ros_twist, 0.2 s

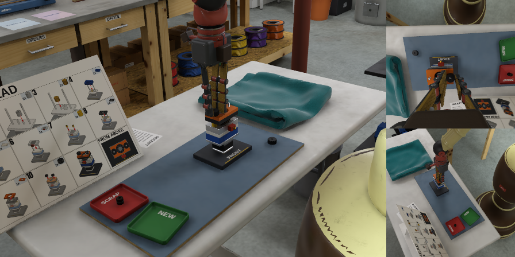R 556 -268 164, 0 0 -100, 11 99 0, 23. Camera 4 551 631, 53 -70 -47, -81 -58 -6

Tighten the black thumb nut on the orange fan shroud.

twist: {linear: {x: 0.000, y: 0.000, z: 0.000}, angular: {x: 0.00, y: 0.00, z: 0.00}}
gripper: {position: 0.033}
